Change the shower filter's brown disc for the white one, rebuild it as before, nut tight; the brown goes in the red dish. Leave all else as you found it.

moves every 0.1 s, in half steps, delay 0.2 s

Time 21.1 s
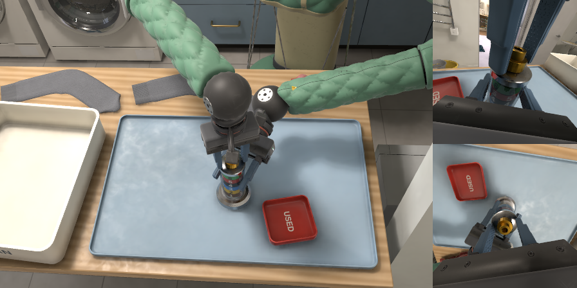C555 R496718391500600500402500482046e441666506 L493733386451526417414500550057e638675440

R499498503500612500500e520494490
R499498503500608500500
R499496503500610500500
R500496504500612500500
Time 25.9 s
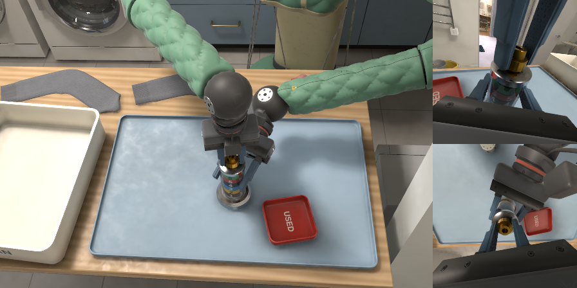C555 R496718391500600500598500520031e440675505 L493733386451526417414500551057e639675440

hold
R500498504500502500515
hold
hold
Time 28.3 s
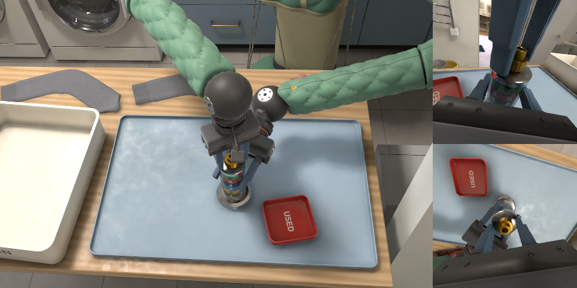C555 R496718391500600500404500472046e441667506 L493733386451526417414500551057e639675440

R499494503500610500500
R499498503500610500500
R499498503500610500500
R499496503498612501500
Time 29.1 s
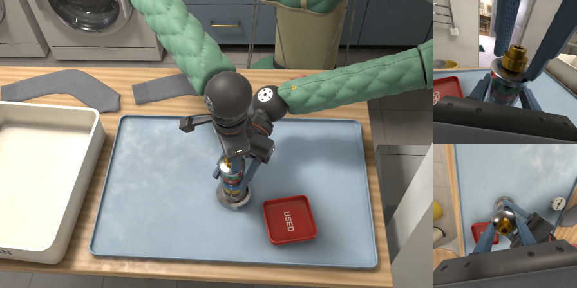C555 R496718391500600500482500598046e443660507 L493733386451526417414500551057e639676440

R499496503499610498500
R500496504499604498500
R499496503500564500500
R501496502
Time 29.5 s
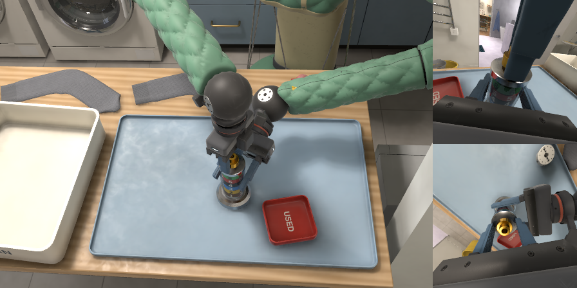C555 R496718391500600500562500579046e444656508 L493733386451526417414500551057e638676440

hold
R497498503500500500460
R497496503500500500460
R500496504500500500460
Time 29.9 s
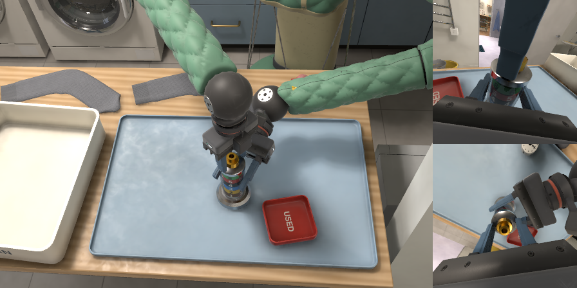C555 R496718391500600500575500566046e445654508 L493733386451526417414500550057e638676440

R500498504500500500462
hold
hold
R501498504500492500500
R501498504500452500500
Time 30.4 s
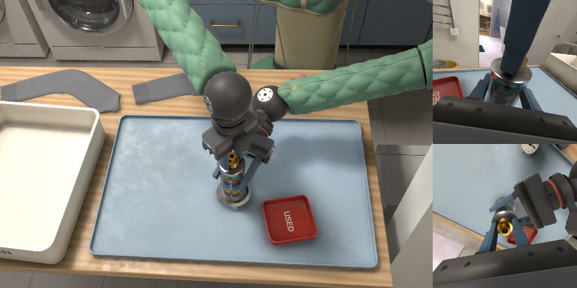C555 R496718391500600500575500566031e445654508 L493733386451526417414500551057e639676440

R501498504500412500500
R500498504500394500500
R500498504500388500500
R501498504500388500500
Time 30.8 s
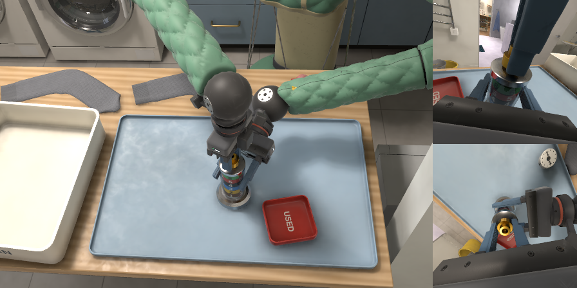C555 R496718391500600500540500592031e444656508 L493733386451526417414500551057e639676440

R501498504500388500500e510530486
R501498504500388500500
R500498504500386500500
R500498504500388500500
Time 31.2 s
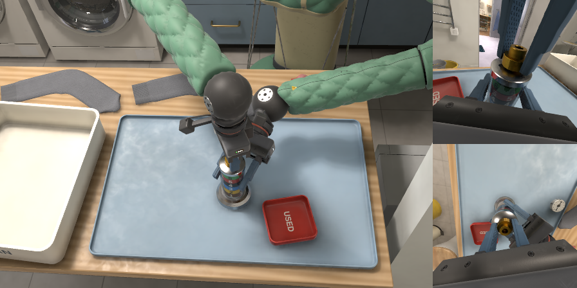C555 R496718391500600500458500591031e443660507 L493733386451526417414500551057e639676440

R500498504500388500500
R500498506500388500500
R500498506500390500500
R500498504502390499500
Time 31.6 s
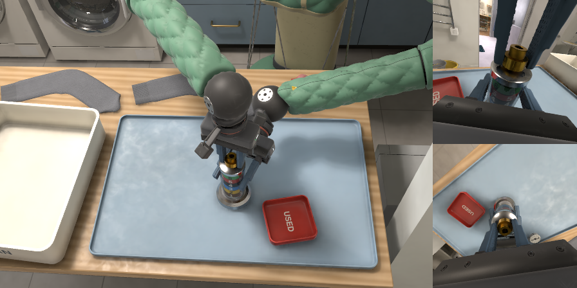C555 R496718391500600500404500529031e442664506 L493733386451526417414500551057e639675440

R500498504502388499500
R500498504500386500500
R498498505500390500500e511520489
R498500505500388500500
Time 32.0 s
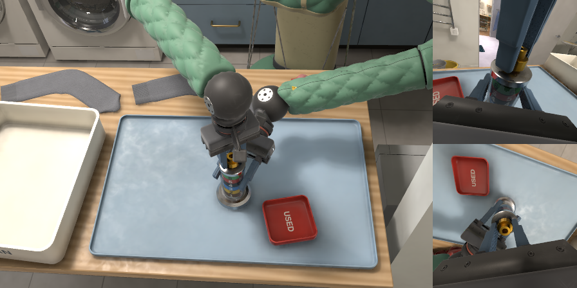C555 R496718391500600500414500449031e441667506 L493733386451526417414500551057e639675440

R498500505500390500500
R498500505500388500500
R498500505500386500500
R498500505500388500500
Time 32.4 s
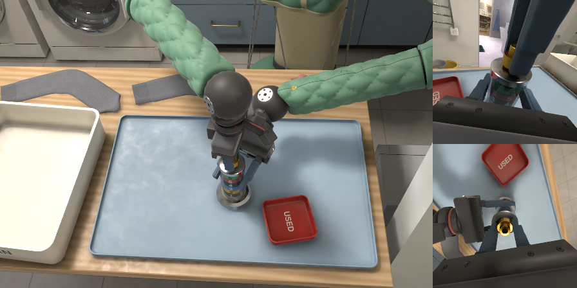C555 R496718391500600500480500402031e441669506 L493733386451526417414500551057e638675440

R498500505500386500500
R497500503500386500500
R499500503500386500500
R499500503500386500500
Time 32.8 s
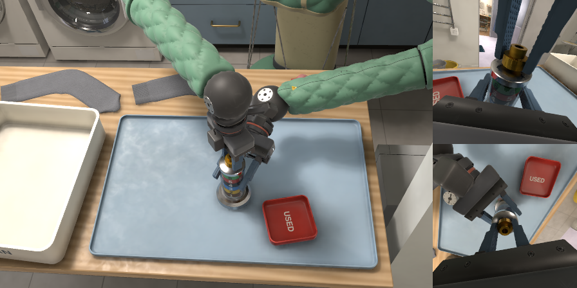C555 R496718391500600500559500419031e440672505 L493733386451526417414500551057e638675440

R499500503500390500500
R499500503500390500500
R499500503500396500500
R499500503500434500500
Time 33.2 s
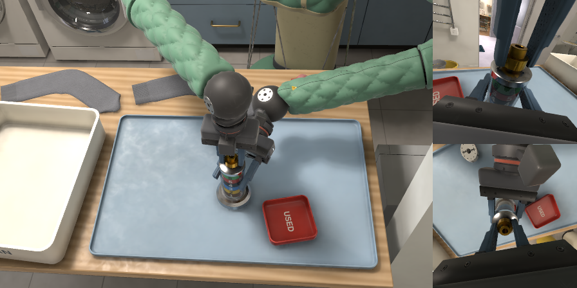C555 R496718391500600500600500490031e440674505 L493733386451526417414500551057e638675440

R499500503500474500500
hold
hold
R499500503500500500516
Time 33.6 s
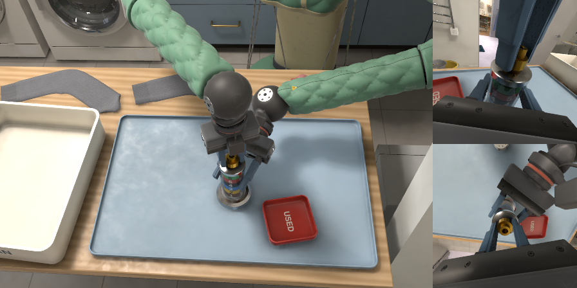C555 R496718391500600500595500530031e440675505 L493733386451526417414500551057e639675440

hold
hold
hold
hold
R500494504
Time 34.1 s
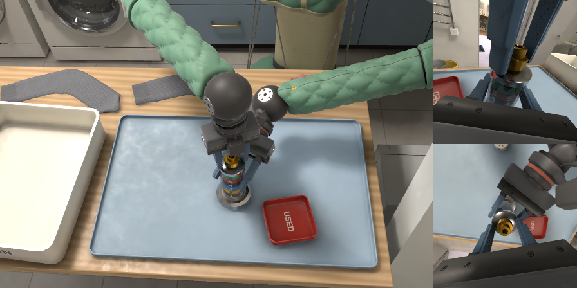C555 R496718391500600500595500530047e440675504 L493733386451526417414500551057e639675440

R500492504500508500500e516498492
R499492503500546500500
R499494503497588499500
R499498503498608501500
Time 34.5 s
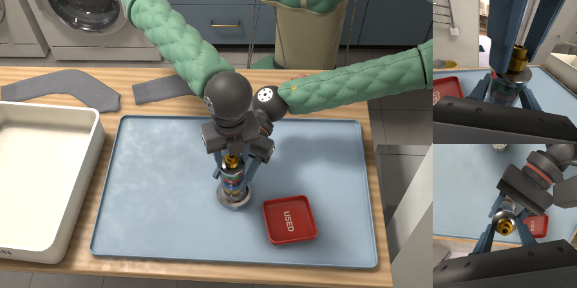C555 R496717391500600500597500524047e440674505 L493733386451526417414500551057e639675440

R499498503500608500500
R501496504500610500500
R499496503500612500500
R499496503499612498500
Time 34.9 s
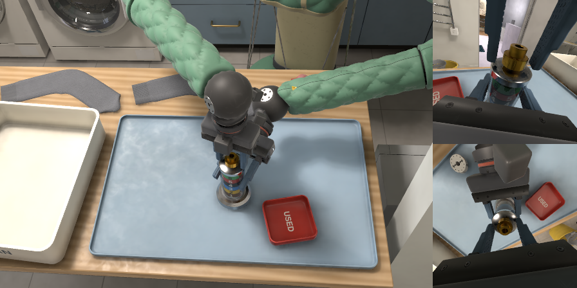C555 R496717391500600500585500447047e440673505 L493733386451526417414500551057e639675440

R500496504499610498500
R500498504500610500500
R499498503500612500500
R499498503500610500500e518496491
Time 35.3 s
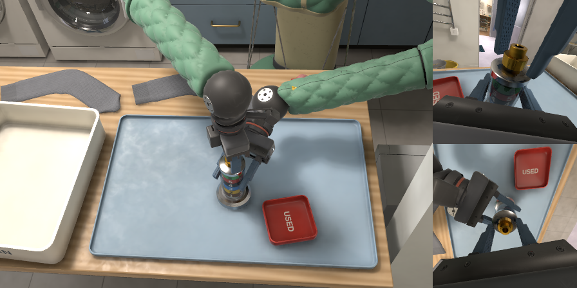C555 R496717391500600500518500402047e440671505 L493733386451526417414500551057e639675440

R499496503500610500500
R499494503500612500500
R499496503500612500500
R499498503500610500500
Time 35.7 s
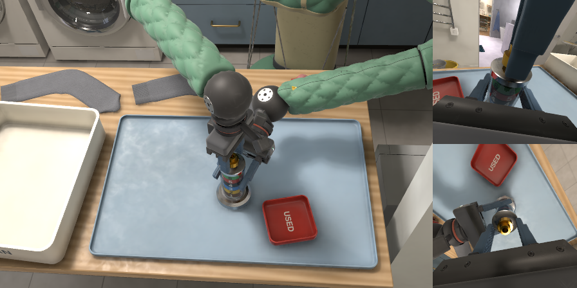C555 R496717391500600500438500421047e441668506 L493733386451526417414500551057e639676440

R500498504500610500500
R500496504498608501500
R499496503498610501500
R499496503500612500500
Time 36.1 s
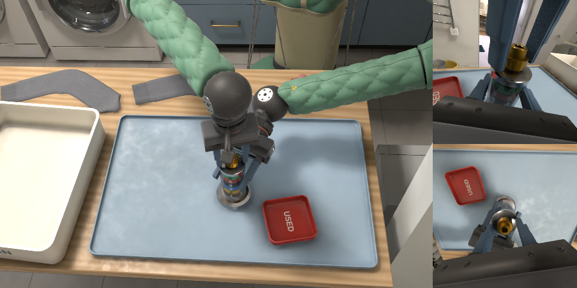C555 R496717391500600500400500493047e441666506 L493733386451526417414500551057e639676440

R499498503500612500500e521492492
R499498503500608500500
R500496504500610500500
R499496503500610500500
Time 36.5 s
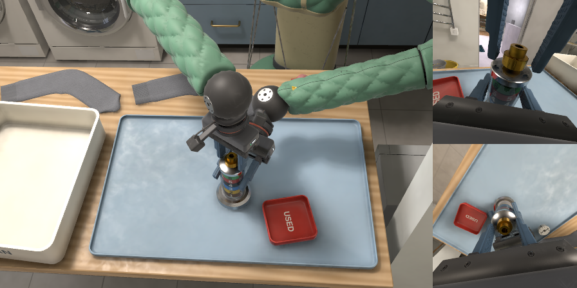C555 R496717391500600500428500570047e442662507 L493733386451526417414500551057e639675440

R499496503500610500500
R501498502500610500500
R501496504500612500500
R500496504500608500500
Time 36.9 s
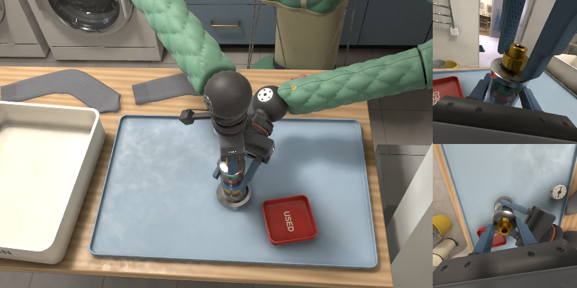C555 R496717391500600500504500600047e443659507 L493733386451526417414500551057e639676440

R499498503500604500500
R499498503500566500500
hold
hold
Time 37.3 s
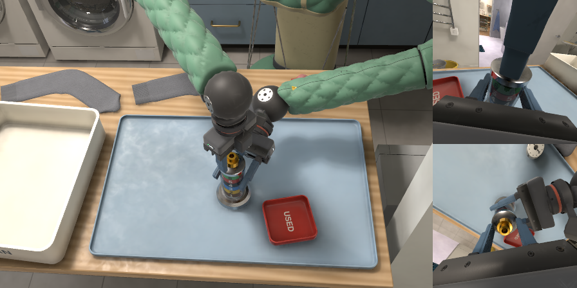C555 R496718391500600500572500569047e445655508 L493733386451526417414500551057e639676440

R499496503499500498460
R499496503500500500460
R499496503500500500460
R501496502498500501468
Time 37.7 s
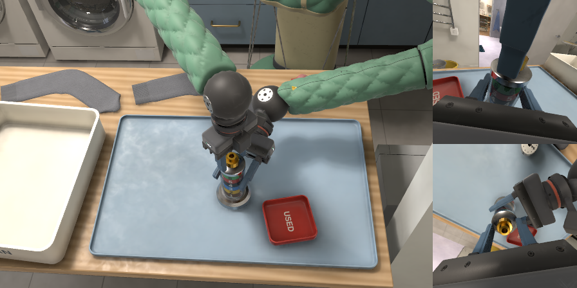C555 R496717391500600500575500566043e445654508 L493733386451526417414500551057e639676440

hold
R500492504
R500488504500492500500
R500488504500454500500
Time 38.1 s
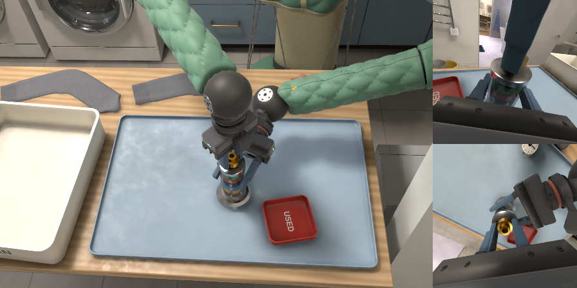C555 R496717391500600500575500566030e445654508 L493733386451526417414500550057e639676440

R501488504500412500500
R500488504499394498500
R500488504499388498500
R500488504500390500500e512526485
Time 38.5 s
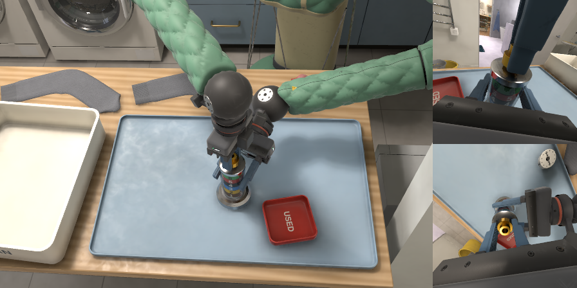C555 R496717391499600500539500592030e444656508 L493733386451526417414500550057e639675440

R501488504500388500500
R501488504500388500500
R500488504500388500500
R500488504499388498500
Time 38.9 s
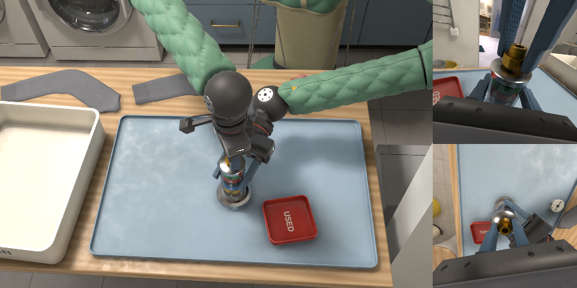C555 R496717391499600500458500591030e443659507 L493733386451525417414500550057e639675440

R500488504499388498500
R500488504500388500500
R500488504500388500500
R500490504500388500500
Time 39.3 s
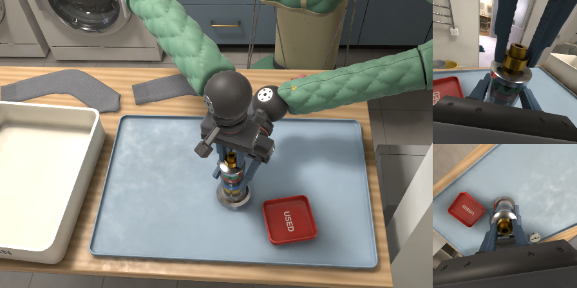C555 R496717391500600500404500530030e442663507 L493733386451525416414500550057e639675440

R498490505500388500500
R498490505500390500500
R498490505502388499500
R500490504502388499500e520516486
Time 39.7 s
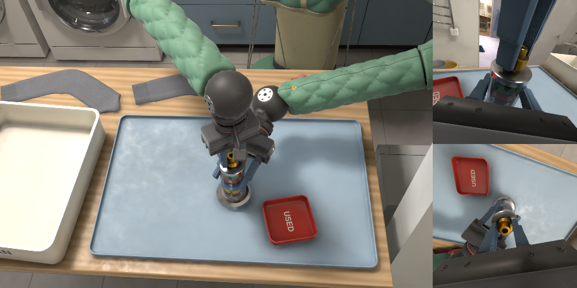C555 R496717391500600500414499449030e441667506 L493733386451526417414500550057e639675440

R499498503500388500500
R498498501500392500500
R497498503500392500500
R499496503500390500500
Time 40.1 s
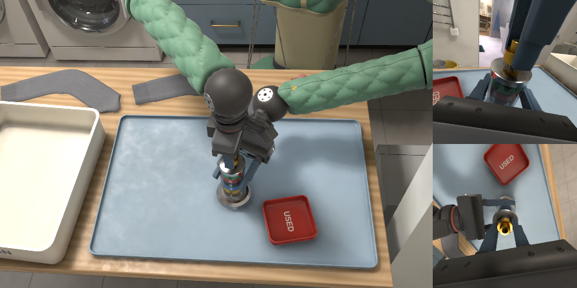C555 R496716391500600500481500402030e441668506 L493733386451526417414500550057e639676440

R499496503500388500500
R499498503500388500500
R500498504500400500500
R500498504500436500500
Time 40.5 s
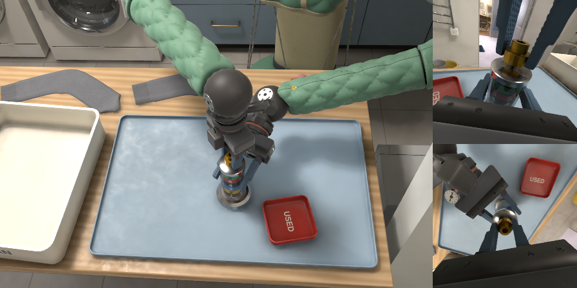C555 R496716391500600500561500420030e441671505 L493733386451526417414500550057e639676440

R499496503500476500500
hold
hold
R486480509500508500500
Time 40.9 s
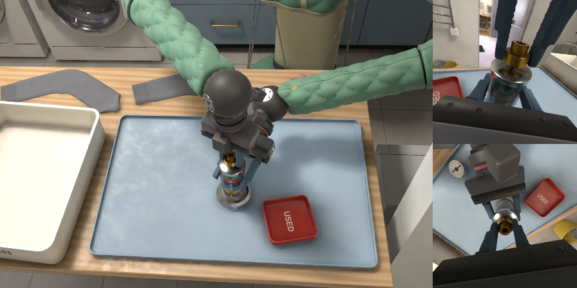C555 R496716391500600500586500449030e440673505 L493733386451526417414500550057e639676440

R472468517500516500500
R453482524499526498500
R443508530499534498500
R433520533500538500500
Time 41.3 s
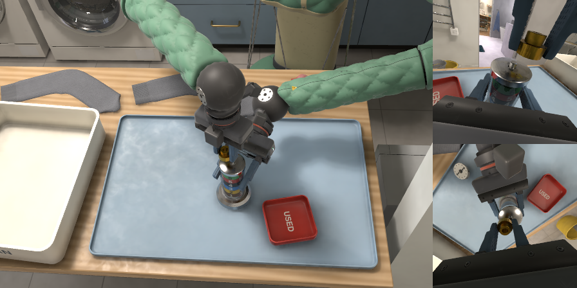C555 R492712393500600500582500442030e438671507 L493733386451526417414500551057e638676440

R435522533500538500500
R437524532500540500500e462512523
R441526531500538500500e465514521
R447530528500538500500
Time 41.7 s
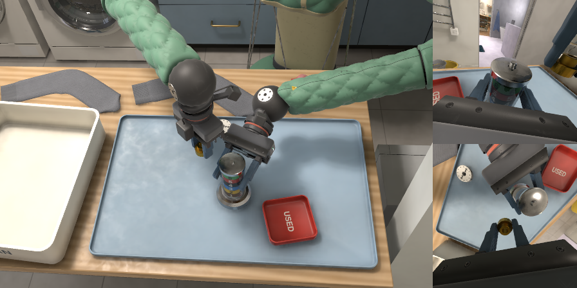C555 R478718399500600500562500421030e426673514 L493733386451526417414500551057e639676440

R448540528502538499500
R453544524500538500500
R463550520500538500500
R468560518500538500500
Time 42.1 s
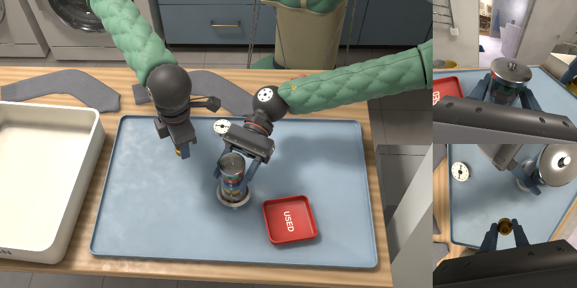C555 R466726405500600500537500407030e416675521 L493733386451526417414500551057e639676440

R475566514500536500500
R477576513500536500500
R483582511500530500500
R488570509500518500500
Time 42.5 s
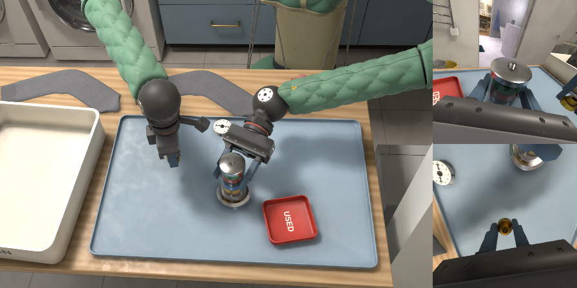C555 R460740408500600500509500400030e411681525 L493733386451526417414500551057e639676440

R496546506500506500500
R499522503498502501500
hold
hold
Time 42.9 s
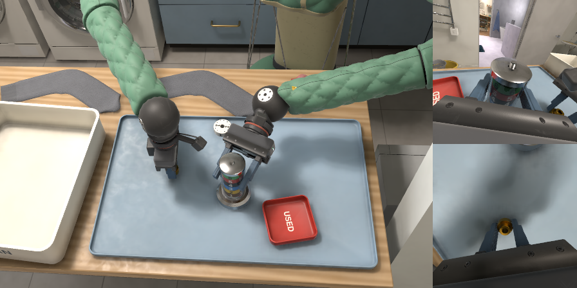C555 R458754409500600500497500400030e409689526 L493733386451526417414500551057e639676440

hold
hold
R498498501
hold
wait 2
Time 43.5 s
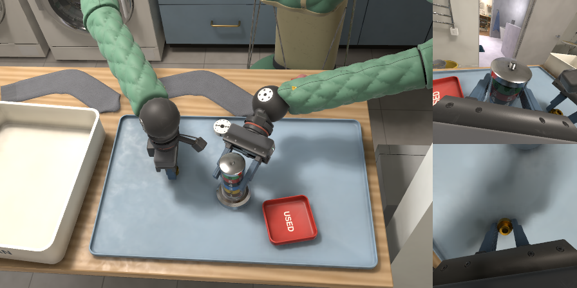C555 R458754409500600500497500400030e408689526 L493733386451526417414500551057e639676440

R501500502500500500525
hold
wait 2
R499478503499500498500 L499496503
R501444502497502497500 L499484503
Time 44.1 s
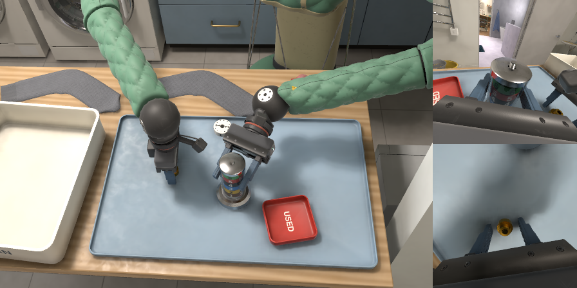C555 R458755409500600500497500400055e409689525 L493733386451526417414500551057e639676440

R508428499493508492503 L499462503
R522436496487516483500e495492504 L500438504e493472505
R532450494483520477503 L500422504e494460507
R531462493482520475500 L500416504
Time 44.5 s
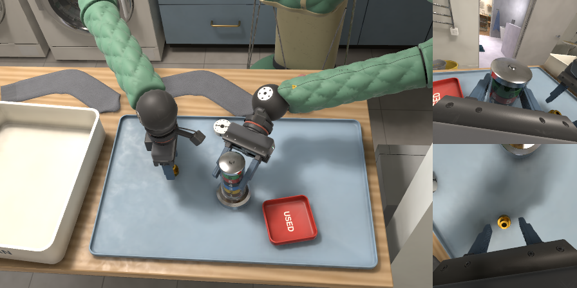C555 R459746408503600498494498400058e408686527 L493730385451526417414500550057e639674440

R531470491483522472500 L499412503
R533470490483522470500 L498410501
R531468491484520470505 L501410502
R531468493487520471500 L506408504e500458513
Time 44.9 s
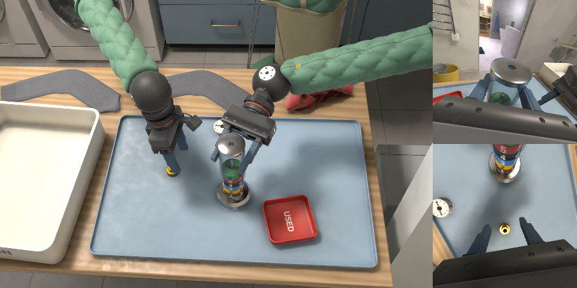C555 R466737406520597483477488403061e403687531 L493712386451526417414500550057e641664443

R531468493487520471503 L528422513e521466516
R531466493486518469500 L565452527e556488520
R531466493487518466503 L590480535e579508522
R533466492489518466500 L601492535e586518525
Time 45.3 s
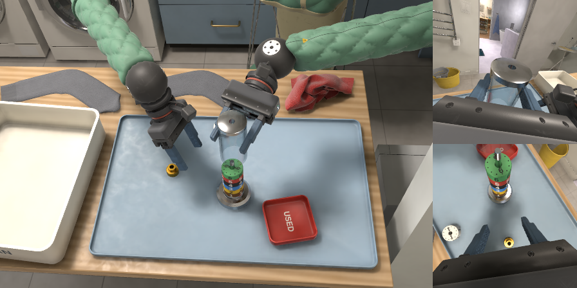C555 R473731403537588469459485410069e399692536 L495694386451526417414500550057e646654447

R531466491489516466503 L601498537e588522529
R529466491489516466500 L602500539e592526534
R528466494492514467500 L599498538e591528539
R526468495493512469500 L599498538e591532543
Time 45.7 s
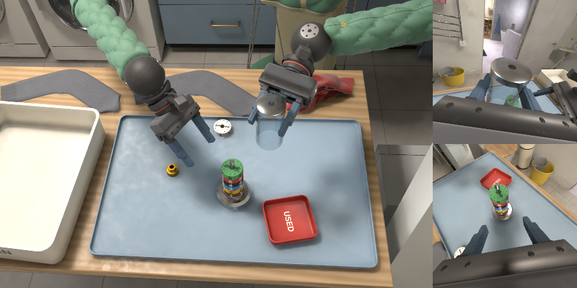C555 R480724401552573456444490417075e396699539 L516692394451526417414500550057e667656454

R518476497494510477500 L599496538e590534548
L599498538e590538552
R501494502499500496503 L599498538
L597498537
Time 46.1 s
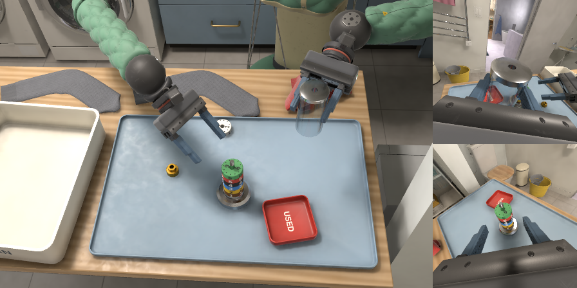C555 R485718400562558447435499424075e395705541 L538692402451526417414500551057e689662465

L589496533
L572496529
L546496519
L519496510
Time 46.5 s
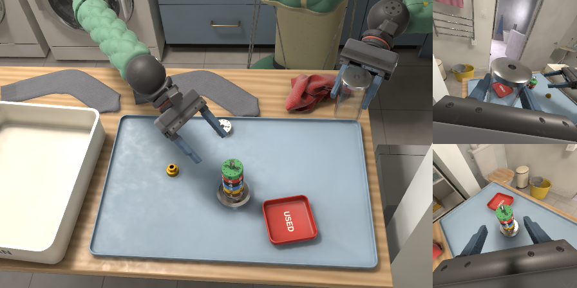C555 R485718399563557447435500424078e395706541 L560692410451526417414500551057e710673480

hold
hold
hold
hold
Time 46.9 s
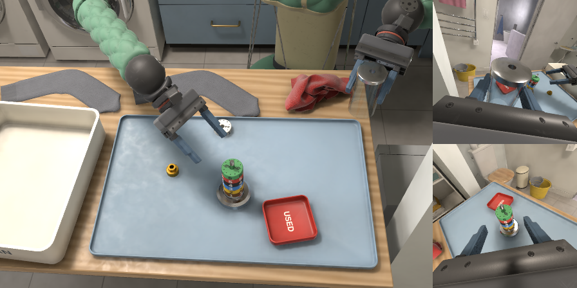C555 R485718399563557447435500424078e395706541 L566692412451526417414500551057e716677486

hold
R502496506 L501494504
hold
hold
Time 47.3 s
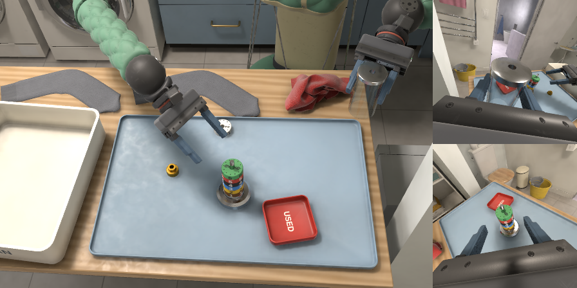C555 R486718399563557447436500424078e395706541 L566692412451526417414500550057e716677486

hold
R519514487500496500500
R538530469500492500500
R546538464500492500500
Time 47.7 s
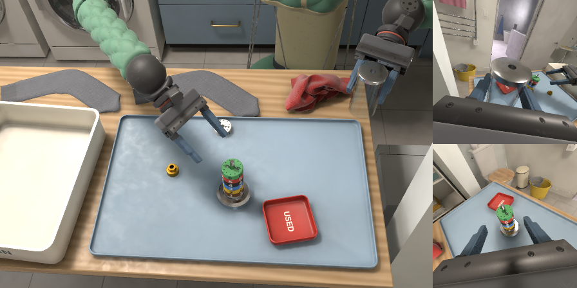C555 R486718399563557447436500423078e395706541 L566692412451526417414500550057e716678486

R541536466500492500500
R531528476500494500500
R523518483498496501500
R512506491498498501500
